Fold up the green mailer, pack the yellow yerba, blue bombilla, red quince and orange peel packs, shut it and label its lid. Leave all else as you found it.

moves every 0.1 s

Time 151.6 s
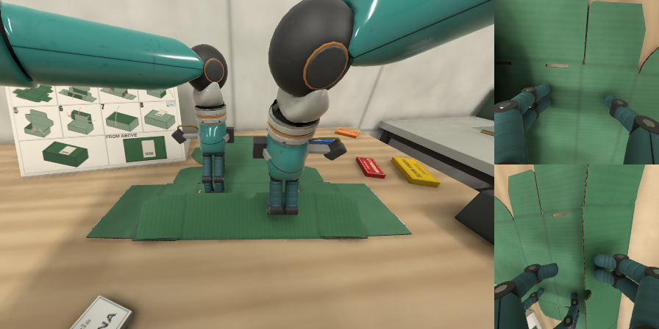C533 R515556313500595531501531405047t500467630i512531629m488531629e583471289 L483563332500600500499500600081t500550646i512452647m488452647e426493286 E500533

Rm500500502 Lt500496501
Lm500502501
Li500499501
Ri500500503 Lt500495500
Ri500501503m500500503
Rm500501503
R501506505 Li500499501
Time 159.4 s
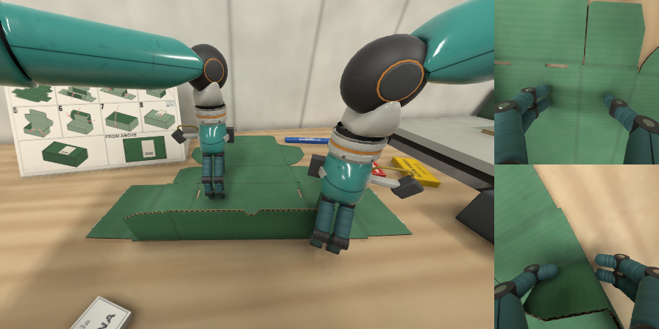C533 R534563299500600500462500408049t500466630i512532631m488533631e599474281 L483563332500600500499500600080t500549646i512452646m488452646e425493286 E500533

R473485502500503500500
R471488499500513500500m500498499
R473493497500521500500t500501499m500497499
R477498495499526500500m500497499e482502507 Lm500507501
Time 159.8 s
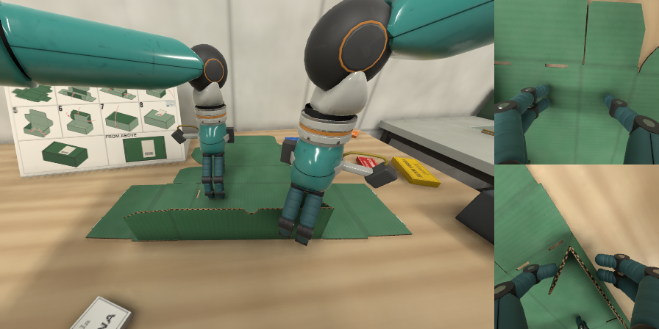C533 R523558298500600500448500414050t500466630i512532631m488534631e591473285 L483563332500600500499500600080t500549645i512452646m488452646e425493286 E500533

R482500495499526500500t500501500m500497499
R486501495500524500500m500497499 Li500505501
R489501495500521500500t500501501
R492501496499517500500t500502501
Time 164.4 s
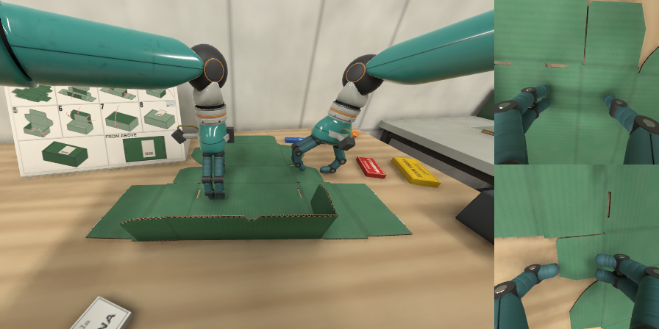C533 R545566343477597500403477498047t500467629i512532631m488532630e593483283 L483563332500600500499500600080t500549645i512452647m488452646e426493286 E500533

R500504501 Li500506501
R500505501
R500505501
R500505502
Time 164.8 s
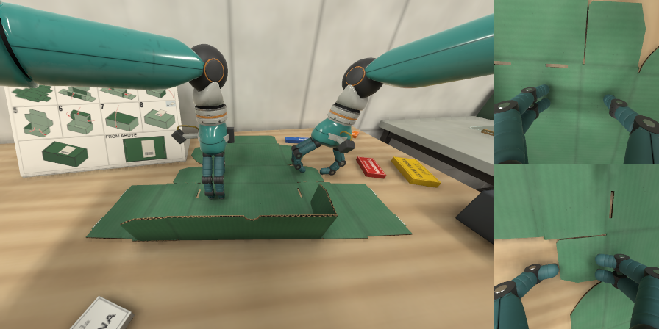C533 R545567343477597500403477498047t500467629i512532631m488532630e593484283 L483563332500600500499500600080t500549645i512452646m488452646e426493286 E500533

R500501501
hold
R500501502 Lm500505501
hold
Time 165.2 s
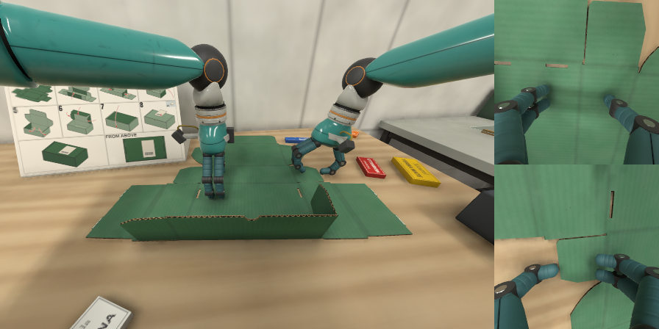C533 R545567343477597500403477498047t500467629i512532631m488532630e593484283 L483563332500600500499500600080t500549645i512452646m488452646e425493286 E500533

hold
Lt500492501
R499501501
R496501501499500499500
R492501501
R491502501499500500500
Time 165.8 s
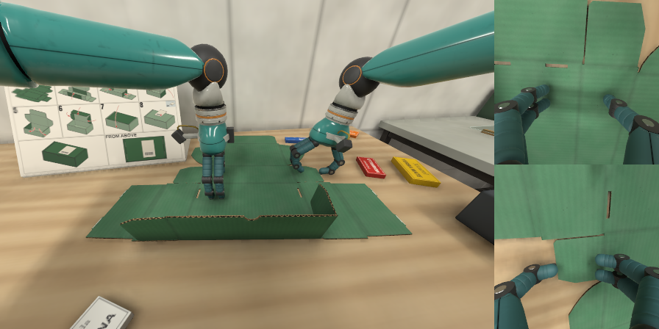C533 R544567343479598500402479498049t500466629i512532631m488532630e592484283 L483563332500600500499500600080t500549646i512452646m488452646e425493286 E500533

R491502501
R494502501
Rt500505500
R495500501t500506499
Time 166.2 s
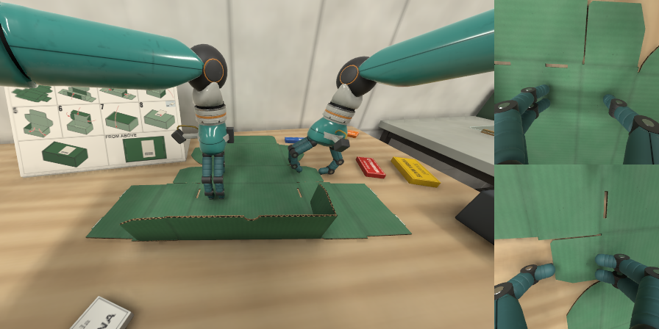C533 R543566343479598499402479499052t500463630i512532631m488532630e591484284 L483563332500600500499500600080t500549646i512452646m488452646e425493286 E500533

R495498501t500507499
R494494501t500508499
R493490501t500509498 Lt500493500
R492486501
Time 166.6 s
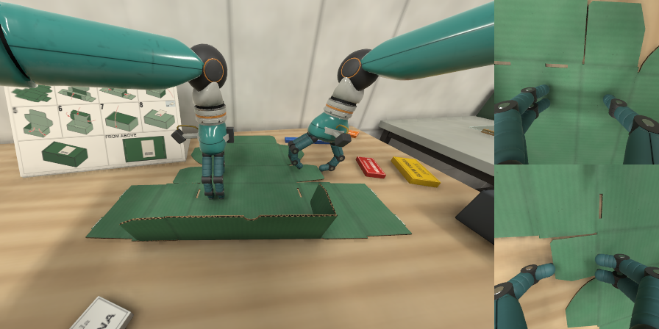C533 R543563343479598499402479499052t500463631i512532631m488532630e591483284 L483563332500600500499500600080t500549646i512452646m488452646e425493286 E500533

R490484501t500510498 Lm500505502
R488484501t500510497
R487485500t500511497
R487487500
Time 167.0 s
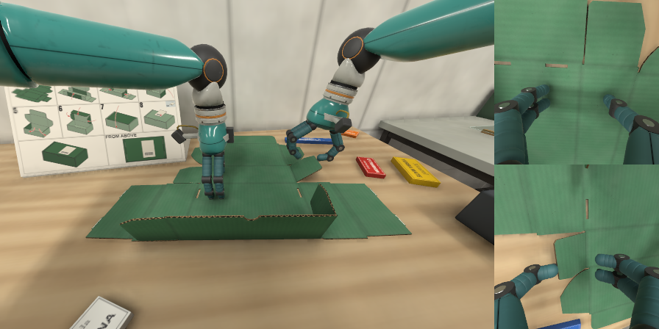C533 R540555343479598500402479498046t500469628i512532631m488532630e592479284 L483563332501600500499500600080t500549645i512452647m488452647e425493286 E500533

R487490500
R491496500t500504500 Lm500505501
R495500501t500501501
Rt500499502 Lt500494500
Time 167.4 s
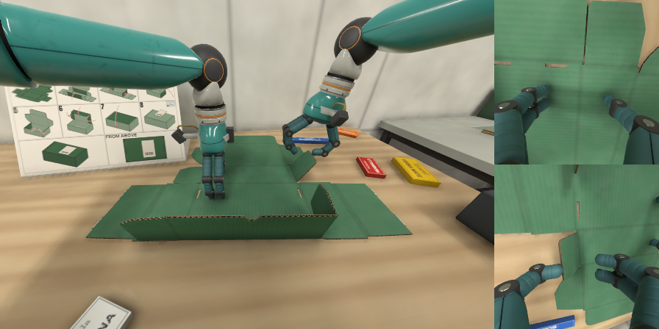C533 R538553343478598499402478498042t500473628i512532631m488532630e591477285 L483563332501600500499500600080t500549645i512452647m488452647e425493286 E500533

Rt500498503
Rt500497503
R501501501t500497503 Lm500504501
R505501501t500497502
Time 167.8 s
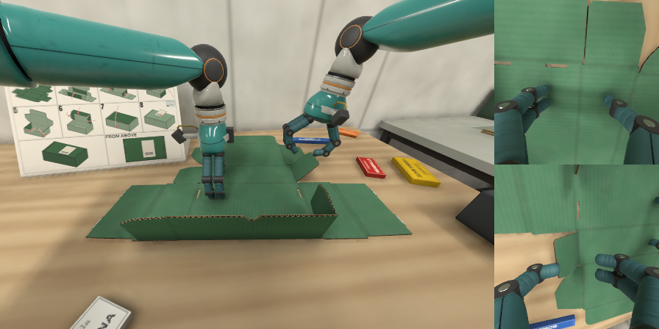C533 R538552343478598499402478498045t500469631i512532631m488532630e592477285 L483563332501600499499501600080t500549645i512452647m488452647e425493286 E500533

R509503500t500497501 Lt500494501
R512509500500500501500t500498499
R513515501
R512518502
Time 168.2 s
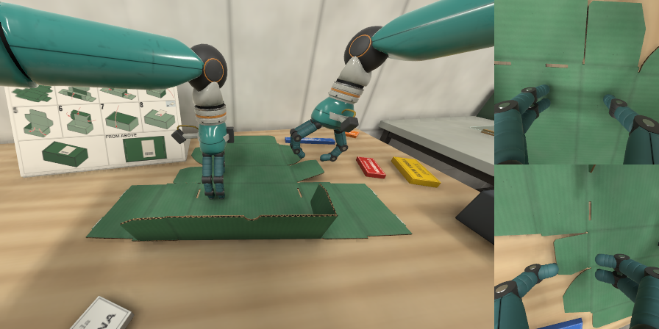C533 R543556343477597500403477498048t500467630i512532631m488532630e595479283 L483563332501600500499500600080t500549646i512452647m488452647e425493286 E500533

R509517503t500500499
R505517502
R501517501
R499518501 Lm500503501
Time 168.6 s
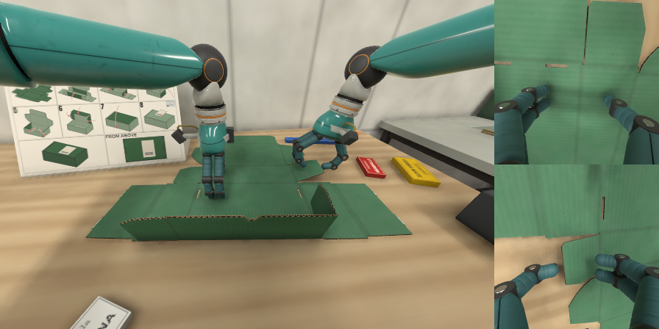C533 R545563343477597499403477498048t500467629i512532631m488532630e594483282 L483563332501600500499500600080t500549646i512452647m488452647e425493286 E500533

R494515502
R483508501
R477499500
R479488501500500502500e494492504
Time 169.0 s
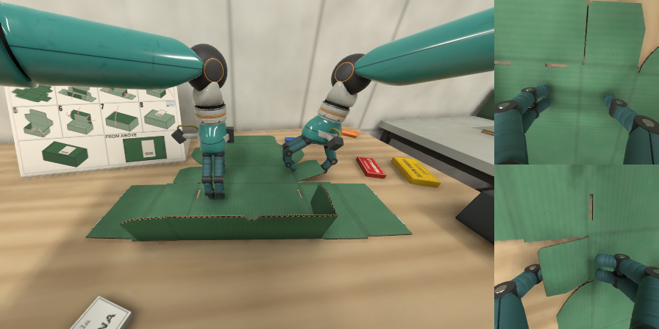C533 R538564343477597499403477498048t500467629i512532631m488532630e590485284 L483563332501600500499500600080t500549646i512452647m488452647e425493286 E500533

R484481501500500504500
R484479501499500505500
R480481501499500505500
R475485501
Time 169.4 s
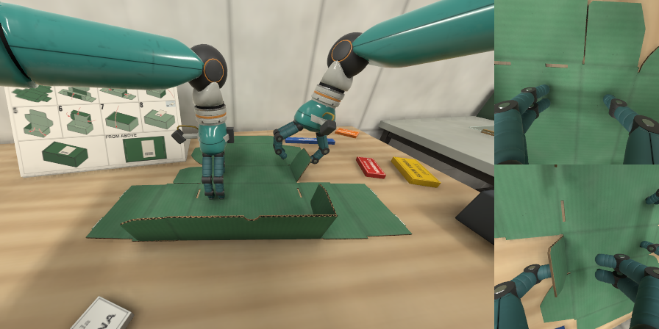C533 R530556343470595499405470498048t500466630i512532631m488532630e589482285 L483563332500600500499500600080t500549646i512452647m488452647e425493286 E500533

R472492501500500502500
R471500500
R471506501 Lt500495501
R473512501
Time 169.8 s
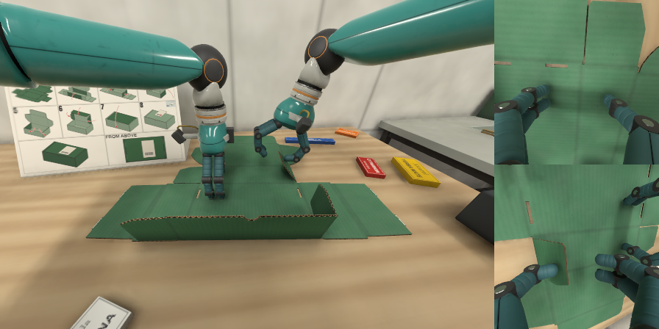C533 R517556342469595500405469498048t500466630i512532631m488532630e582482287 L483563332500600500499500600080t500549646i512452647m488452647e425493286 E500533

R477518501e479508504 Lt500495500
R482524501e481510503 Lt500495500i500505501
R487522501
R494514500t500501500
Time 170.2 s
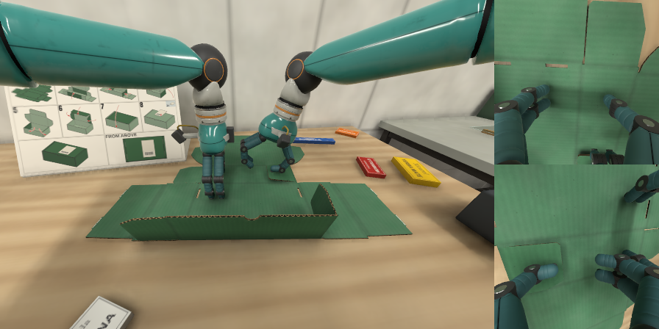C533 R510563342469595499405469498048t500467629i512532631m488532630e574486288 L483563332501600500499500600080t500549645i512452647m488452647e425493286 E500533

hold
Lm500502501
R500495502
R501476502499500498500
